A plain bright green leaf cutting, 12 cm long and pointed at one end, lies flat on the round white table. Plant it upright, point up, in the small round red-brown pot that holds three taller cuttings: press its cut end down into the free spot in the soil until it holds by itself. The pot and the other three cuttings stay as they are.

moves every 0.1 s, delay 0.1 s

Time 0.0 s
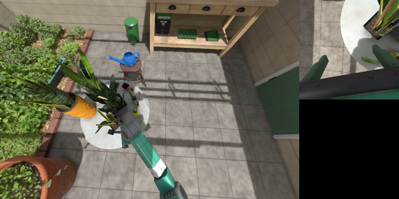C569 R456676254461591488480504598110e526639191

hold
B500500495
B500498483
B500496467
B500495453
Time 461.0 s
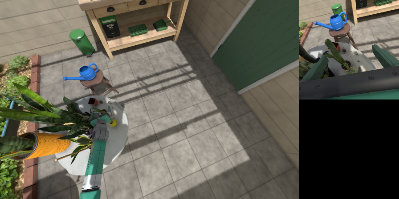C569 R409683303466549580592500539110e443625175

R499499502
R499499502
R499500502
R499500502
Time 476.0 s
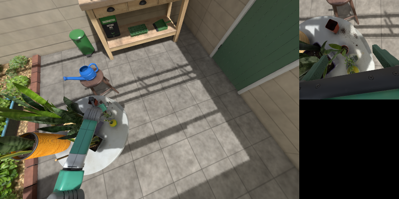C569 R407682307470584545583500555110e428610197

R500499499
R501499498
R501498498
R502498497
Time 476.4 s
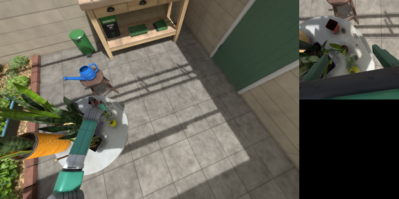C569 R407681307470584545583500555110e428610196

R502498496
R502499495
R502500496
R502500496
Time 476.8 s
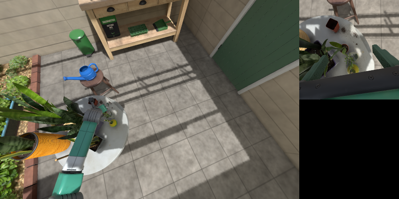C569 R408681305470584546583500555110e427610195

hold
hold
hold
R501498498
R503496496
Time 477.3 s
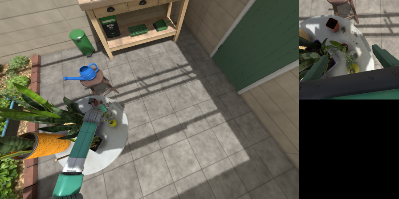C569 R409681304470584546583500555110e428610193

R505494494
R507493494
R508493497e502503495
R509493500
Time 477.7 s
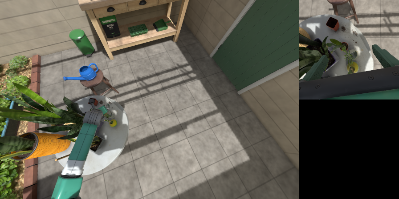C569 R410679302470584546583500555110e427610191

R510493503500499500500
R510493503
R508494504
R505496504
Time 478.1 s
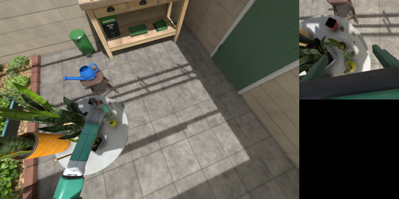C569 R415675303470584545583500556110e428611191

R502497505
R500498504
hold
hold
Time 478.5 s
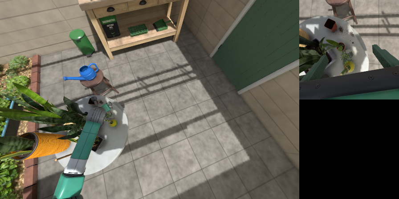C569 R416674304470584545583500556110e428611192

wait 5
R499500501
R499500502
R499500502
R499500502
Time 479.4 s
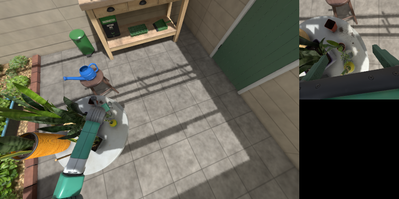C569 R416674305470584545583500556110e428611193

R498500502
R498499502
R499499502
R499499502
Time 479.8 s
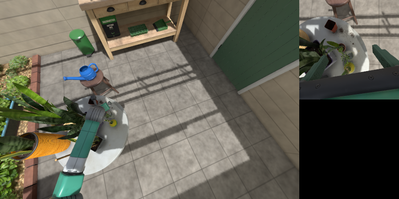C569 R415674306470584545583500556110e427610194

R498500502
R498500501
R498499501
R499500501
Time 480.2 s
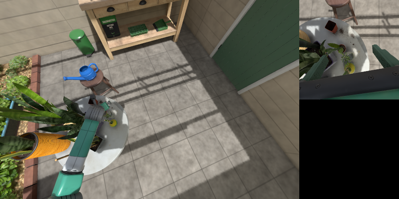C569 R414673306470584545583500556110e427610194

R498500502
R498500502
hold
hold
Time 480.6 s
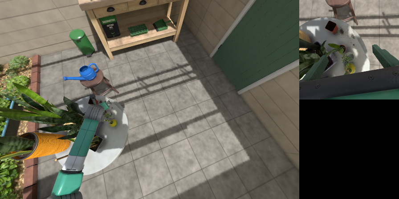C569 R413673307469584545583500556110e427609195

R500500500
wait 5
R499499501
R498499501
hold
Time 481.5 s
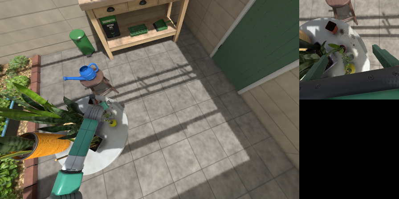C569 R413673307470584545583500556110e427609195

R499500500
R499500501
hold
hold
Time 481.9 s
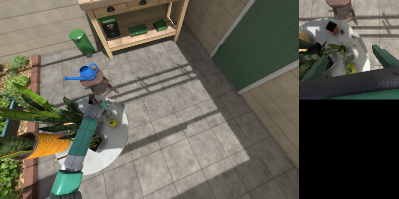C569 R413673307470584545583500556110e427609196

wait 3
R501500497
R502500494
R503501490
R502502489
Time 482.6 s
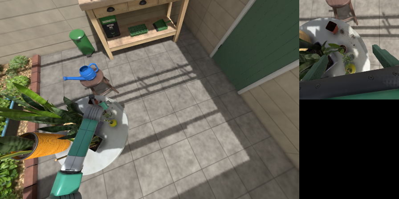C569 R413673306470584545583500556110e427609195

R501505489
R500507490
R499508493
R499508495e505506496
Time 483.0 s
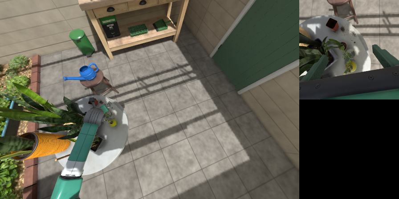C569 R413675302470584545583500556110e427610190

R499506498e504505497
R500504498
R499502499500499500500
hold
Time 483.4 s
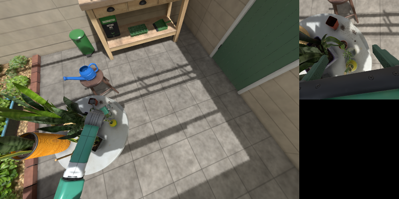C569 R413677301470584545583500556110e428612189

hold
hold
hold
R499502499501501500500
R498505499501502501500
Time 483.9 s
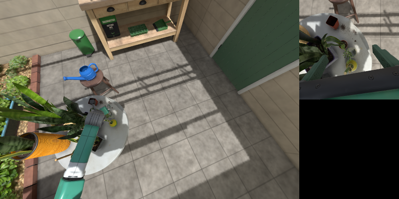C569 R413677300469584545583500556110e428612189

R497508498501503501500
R497509499502503501500
R496510499502503501500
R496510501502503501500
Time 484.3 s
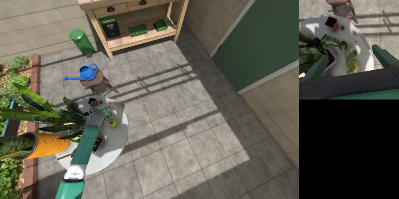C569 R412681300470582548585500553110e429612187

R496507503502502501500
R497504503501501501500
R498501504
R498500504
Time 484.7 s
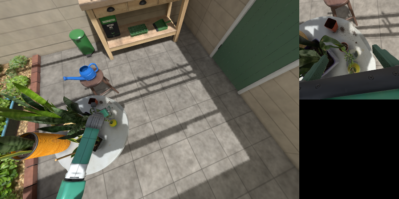C569 R410684301470581551586500551110e429613188

hold
hold
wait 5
R499499501
hold
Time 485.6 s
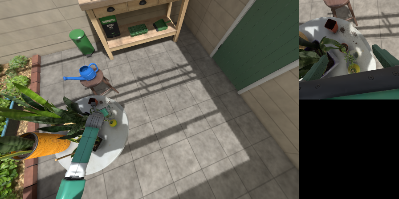C569 R410684302470581551586500551110e429613189

R499499502
R499499502
R499499502
R499499502
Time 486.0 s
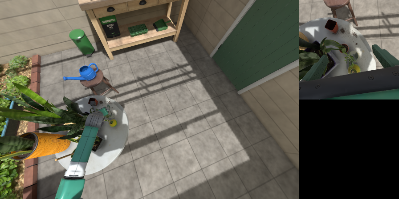C569 R409683302470581551586500551110e429612189

R499499502
R499499503
R499499503
R499499503
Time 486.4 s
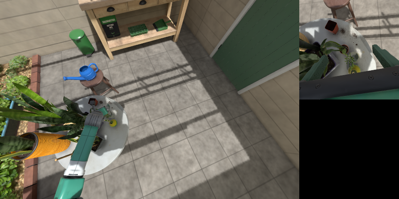C569 R409683304470581551586500551110e428612190

R498499502
R498499502
R498498503
hold
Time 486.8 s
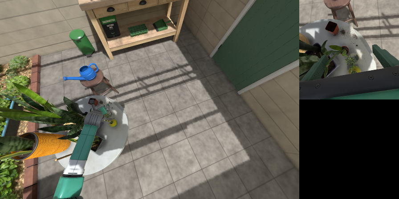C569 R408682304470581551586500551110e428611191

R499499502
hold
hold
hold
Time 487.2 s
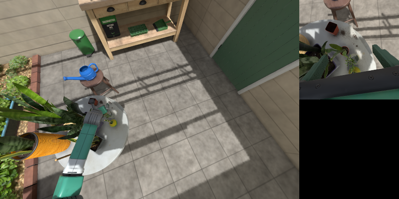C569 R408682305470581551586500551110e428611192

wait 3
R503498496
R505495491501500500500
R505490489503497501500
R504485490504493503493
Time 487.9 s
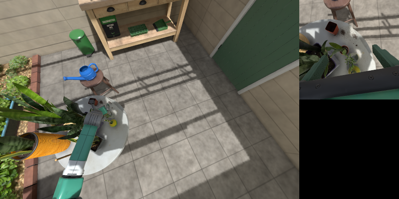C569 R409681304470581551586500551110e428611190

R503485492506490503500e516517486
R499488494507488503491
R497492496507487503500
R495493497507486503490
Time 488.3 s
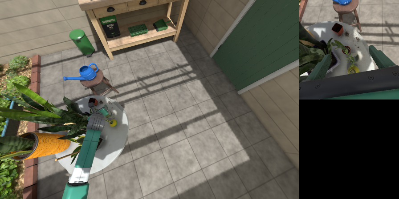C569 R410675300461575553579498562094e433617183

R495494497507486502500
R495494497507486502490
R495494496507486502500
R496495496507486502489
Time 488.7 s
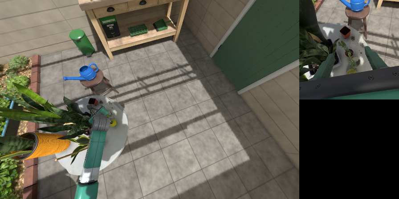C569 R408672299448569551565493576074e441624182

R496495497507487502500
R496497498506486502481
R496502502503485502500
R497507506501486501491
